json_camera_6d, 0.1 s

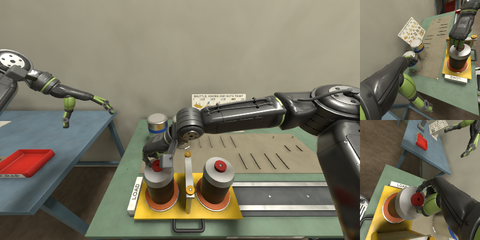R -79 156 425, 0 82 58, -94 -19 27, 20, tips 7 22 125, 24 70 126, 6 45 69, -10 41 61, -21 40 55. L -330 -2 446, 15 91 39, -77 36 -53, 96, tips 15 24 116, 21 -118 116, 4 -119 118, -13 -119 114, -28 -116 94. Base. Head 0 34. Camera 621, 0 -82 -57
{"right": {"position": [-0.079, 0.156, 0.425], "rotation": [-0.334, 0.546, -0.768, -0.943, -0.192, 0.273], "gripper": 0.020, "thumb": [0.007, 0.022, 0.125], "index": [0.024, 0.070, 0.126], "middle": [0.006, 0.045, 0.069], "ring": [-0.010, 0.041, 0.061], "little": [-0.021, 0.040, 0.055]}, "left": {"position": [-0.330, -0.002, 0.446], "rotation": [0.622, 0.225, -0.750, -0.769, 0.356, -0.531], "gripper": 0.096, "thumb": [0.015, 0.024, 0.116], "index": [0.021, -0.118, 0.116], "middle": [0.004, -0.119, 0.118], "ring": [-0.013, -0.119, 0.114], "little": [-0.028, -0.116, 0.094]}, "base": [0.000, 0.000, 0.000], "head": [0.001, 0.600]}

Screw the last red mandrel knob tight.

{"right": {"position": [-0.079, 0.156, 0.424], "rotation": [-0.335, 0.547, -0.767, -0.942, -0.192, 0.274], "gripper": 0.007, "thumb": [0.020, 0.038, 0.121], "index": [0.018, 0.055, 0.122], "middle": [0.006, 0.045, 0.068], "ring": [-0.010, 0.041, 0.062], "little": [-0.021, 0.040, 0.055]}, "left": {"position": [-0.330, -0.002, 0.446], "rotation": [0.623, 0.226, -0.749, -0.769, 0.355, -0.532], "gripper": 0.096, "thumb": [0.014, 0.024, 0.116], "index": [0.021, -0.118, 0.116], "middle": [0.004, -0.120, 0.117], "ring": [-0.013, -0.119, 0.114], "little": [-0.028, -0.116, 0.094]}, "base": [0.000, 0.000, 0.000], "head": [0.003, 0.600]}
